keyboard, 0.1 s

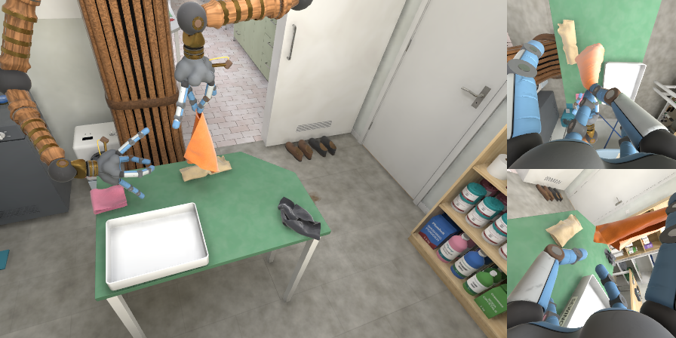R -342 828 812, 84 29 46, 53 -21 -82, 30, tips 0 -25 179, 146 0 158, 0 25 179, -144 0 160. L -143 562 848, 0 100 0, 91 0 -41, 0, tips 0 10 182, 115 0 177, -1 -5 181, -123 0 175. Base. Camera 1860, 7 70 71, 100 -9 0

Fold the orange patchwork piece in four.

R> d6 w1 i2 l1 L> s1 e4
